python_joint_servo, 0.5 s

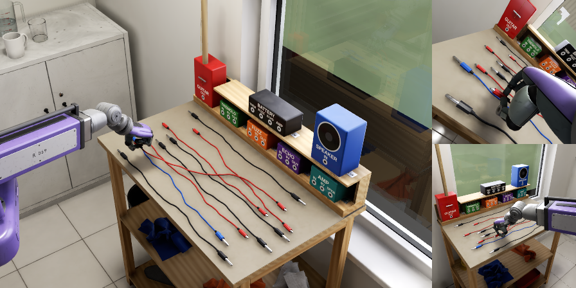R joints -37 80 16 -11 -44 20, 535 356 893, -1 2 -100, 92 38 0, 0, tips 18 38 104, 19 57 103, 7 33 70, -8 29 64, -17 31 57. Torso joints 683. Base. Camera 362 -1156 2053, 22 76 -61, 96 -28 0
arm.servo_j([-0.645, 1.391, 0.016, -0.185, -0.766, 0.353])
arm.gripper.move(0.000)
arm.move_thumb(0.018, 0.038, 0.104)
arm.move_index(0.019, 0.057, 0.103)
arm.move_middle(0.007, 0.033, 0.070)
arm.move_ring(-0.008, 0.029, 0.064)
arm.move_little(-0.017, 0.031, 0.057)
torso.move(0.683)
base.move(0.000, 0.000, 0.000)

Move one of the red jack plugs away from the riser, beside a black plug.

arm.servo_j([-0.640, 1.286, 0.023, -0.105, -0.648, 0.229])
arm.move_thumb(0.022, 0.062, 0.083)
arm.move_index(0.024, 0.036, 0.086)
arm.move_little(-0.016, 0.031, 0.057)
